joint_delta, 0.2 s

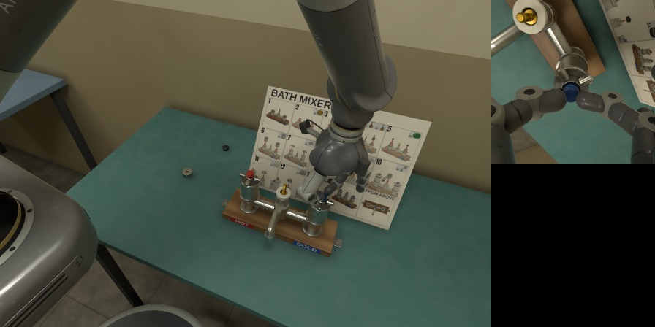R joints 45 44 12 99 -25 45 -11, 516 -328 165, -1 0 -100, 90 -44 -1, 9, tips 0 -19 158, 30 95 176, 0 13 160, -30 94 176. Torso joints 907. Camera 72 -367 661, 62 34 -70, 49 -87 1

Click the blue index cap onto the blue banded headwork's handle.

R500502499501500497501491t500510495i500501500m500485492r500500500
